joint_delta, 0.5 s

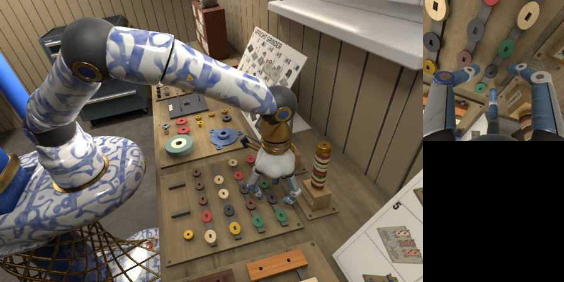R joints 42 50 30 80 -28 57 -5, 566 -212 30, -1 0 -100, 100 1 -1, 56, tips 0 -36 147, 31 18 146, -31 18 147. Torso joints 518. Base. Camera 393 -598 532, 8 79 -61, 97 -21 -14

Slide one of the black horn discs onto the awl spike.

R497508495499497492501490t500506500i496498500m505498500 B500500500
